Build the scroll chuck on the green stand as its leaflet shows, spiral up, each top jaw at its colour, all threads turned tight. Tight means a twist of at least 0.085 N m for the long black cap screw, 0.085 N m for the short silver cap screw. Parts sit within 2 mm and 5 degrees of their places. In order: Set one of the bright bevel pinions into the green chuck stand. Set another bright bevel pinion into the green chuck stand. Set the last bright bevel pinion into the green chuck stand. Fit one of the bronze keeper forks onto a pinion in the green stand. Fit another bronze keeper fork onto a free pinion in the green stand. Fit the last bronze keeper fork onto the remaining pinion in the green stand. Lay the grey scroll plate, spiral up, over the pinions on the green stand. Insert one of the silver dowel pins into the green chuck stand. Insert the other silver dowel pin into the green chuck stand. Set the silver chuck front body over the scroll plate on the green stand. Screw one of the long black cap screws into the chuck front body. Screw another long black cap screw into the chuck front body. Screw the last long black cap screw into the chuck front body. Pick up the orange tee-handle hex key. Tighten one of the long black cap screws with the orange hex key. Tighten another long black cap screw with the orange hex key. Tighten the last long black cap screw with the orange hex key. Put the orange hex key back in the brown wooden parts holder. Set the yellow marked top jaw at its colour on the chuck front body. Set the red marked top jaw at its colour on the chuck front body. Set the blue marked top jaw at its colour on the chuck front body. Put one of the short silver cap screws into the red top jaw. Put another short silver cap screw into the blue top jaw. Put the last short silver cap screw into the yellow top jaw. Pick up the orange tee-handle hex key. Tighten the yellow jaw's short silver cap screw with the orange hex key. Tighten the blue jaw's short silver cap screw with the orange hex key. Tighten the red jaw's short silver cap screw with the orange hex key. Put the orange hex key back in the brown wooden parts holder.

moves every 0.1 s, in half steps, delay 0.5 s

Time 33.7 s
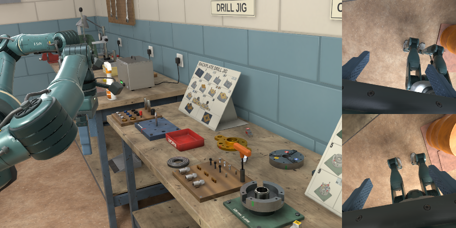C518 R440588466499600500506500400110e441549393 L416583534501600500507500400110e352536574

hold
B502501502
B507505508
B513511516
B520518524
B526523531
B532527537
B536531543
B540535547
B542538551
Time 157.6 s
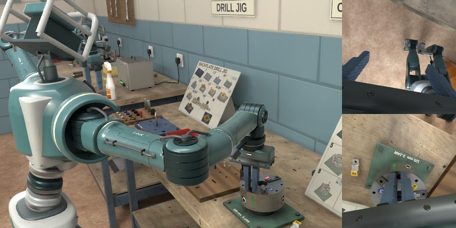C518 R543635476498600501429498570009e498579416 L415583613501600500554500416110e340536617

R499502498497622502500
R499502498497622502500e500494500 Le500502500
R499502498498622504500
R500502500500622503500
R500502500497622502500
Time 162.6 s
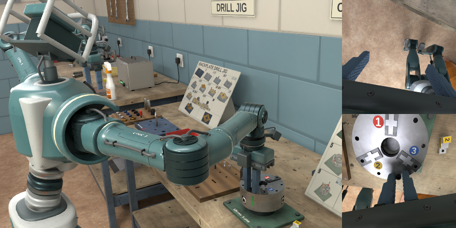C518 R543635476497600501568502427015e499579416 L415583613501600500554500416110e340537616

hold
hold
hold
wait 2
R502500499500508500500
R502500499498550501500
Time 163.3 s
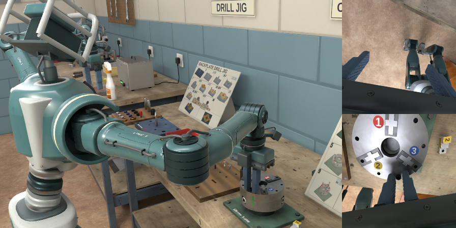C518 R543635476498600501568502427012e499579416 L415583613501600500554500416110e340537616

R502500499498596501500
R502500499498620501500
R502500499498626501500
R502500499497626502500
R502500499497626502500
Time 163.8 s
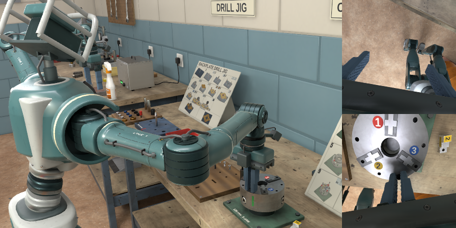C518 R543635476497600501558502418008e499579416 L415583613501600500554500416110e340537616

R502500499497626502500
R502500499497626500500e499494498
R500500497496626501500
R502500499497626502500
R502500499497626502500
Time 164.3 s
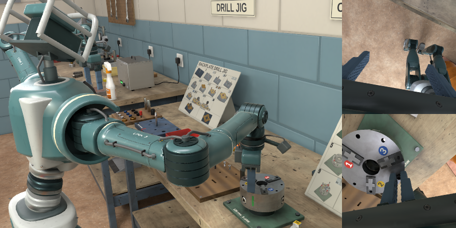C518 R543635476497600501454499411008e499580416 L415583613501600500554500416110e340537616

R502500499498626501500
R502500499497626500500
R502500499497626502500
R500500497497624502500e500494500 Le500502500
R502500499498624501500
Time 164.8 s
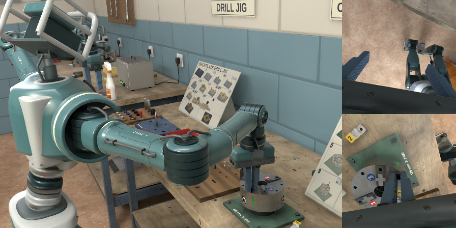C518 R543635476497600501400497504008e499579416 L415583613501600500554500416110e340536617

R502500499498626501500
R500500497497626502500
R500500497497626502500
R500500497497626502500
R502500499497626502500
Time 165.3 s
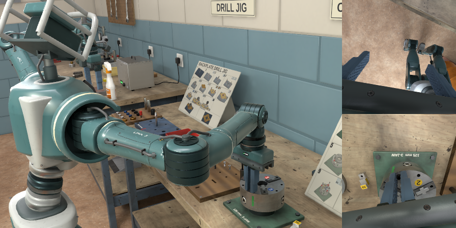C518 R543635476498600501459498591008e498579416 L415583613501600500554500416110e340536617

R502500499497626502500
R502500499497626502500e500494500 Le500502500
R502500499497626502500
R502500499497626502500
R502500499497618502500
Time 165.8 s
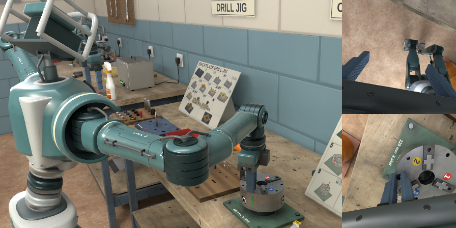C518 R543635476497600501565501576008e498580416 L415583613501600500554500416110e340536617

R502500499498576501500
hold
hold
hold
R502500499499500498510
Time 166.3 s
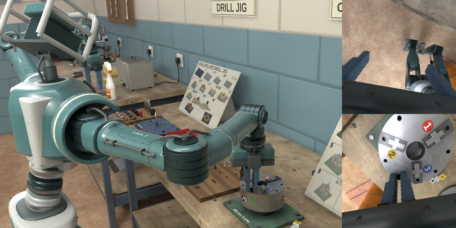C518 R543635476497600501597503476008e498579416 L415583613501600500554500416110e340536617

R502500499499500498507
hold
hold
R498500501500472500500
R500500500502424499500
R500500500502388499500
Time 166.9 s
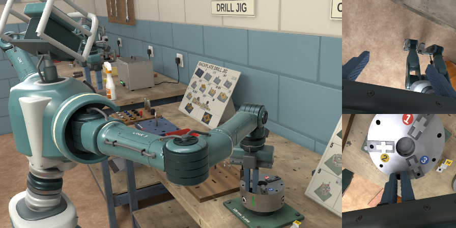C518 R543635476498600501593502463016e498579416 L415583613501600500554500416110e340536617

R500500500502376499500
R500502500502376499500
R500500500502376499500e500494500 Le500502500
R500500500502374499500
R500498500503374498500
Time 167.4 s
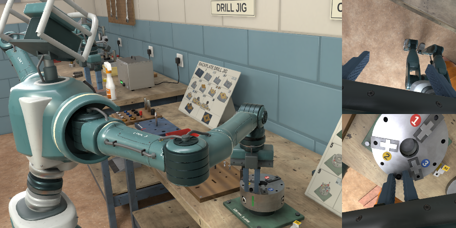C518 R543635476498600501600502497015e498579416 L415583613501600500554500416110e340536617

R500500500502374499500
R500500500502374499500
R500502500502374499500
R500500500503374498500
R500500500503376498500
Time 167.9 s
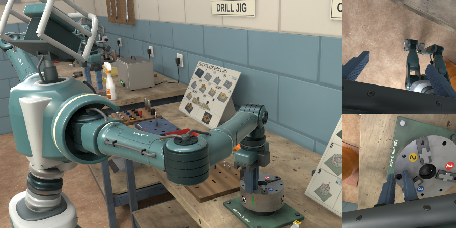C518 R543635476497600500547501588015e499579416 L415583613501600500554500416110e340537617

R500500500503376498500e499494498 Le499500498
R500500500502374499500
R500498500502374499500
R499500498502374499500
R500500500503376498500
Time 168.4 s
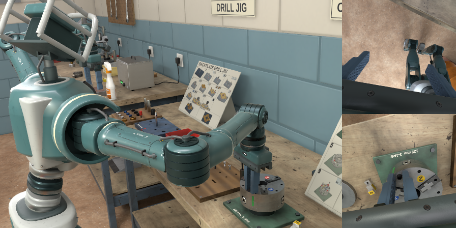C518 R543635476498600501440498580015e499580416 L415583613501600500554500416110e340537617

R500500500503374498500
R500502500502374499500
R500500500502374499500e502496499
R500500500502374499500
R500500500503374498500
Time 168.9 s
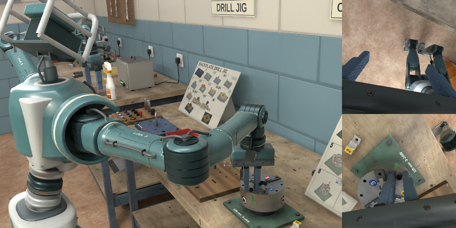C518 R543635476498600500402498482015e498579416 L415583613501600500554500416110e340537617

R500500500502374499500
R500500500502374499500
R500500500502374499500
R500500500502402499500
R500500500502450499500
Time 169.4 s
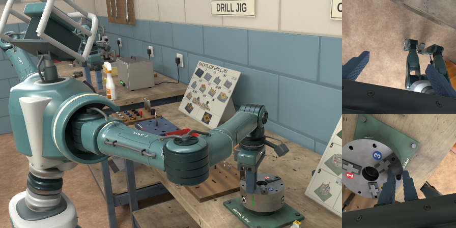C518 R543635476497600500474500403015e498579416 L415583613501600500554500416110e340536617

hold
R500500500500498500500
hold
hold
R500500500500502500485
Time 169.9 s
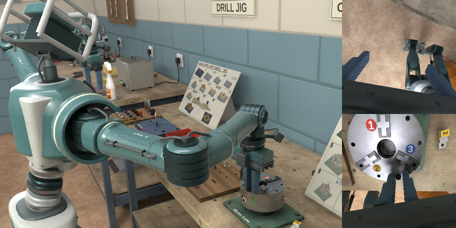C518 R543635476497600500566502425015e499580416 L415583613501600500554500416110e340536617

hold
R500500500500500500500
R502500499
R502500499500526500500
R502500499498574501500e500492500 Le500502500
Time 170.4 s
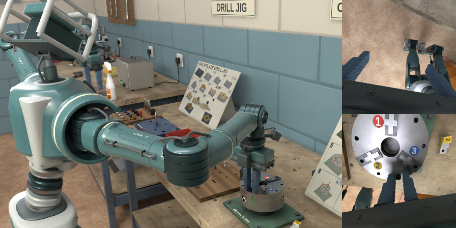C518 R543635476497600501568502427011e499580416 L415583613501600500554500416110e340536617

R502500499498612501500
R502500499498624501500
R502500499497626502500
R502500499497626502500
R502500499497626502500
